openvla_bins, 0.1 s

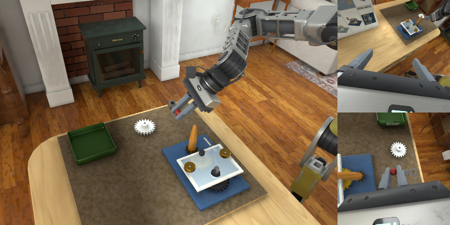R 28 1 808, -65 61 45, -43 -79 44, 17. L 439 118 425, -75 38 53, 25 -58 77, 110. Base. Camera 601, 4 -77 -64

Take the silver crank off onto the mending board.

127 134 134 128 129 130 1 128 128 128 128 128 128 255 128 128 128
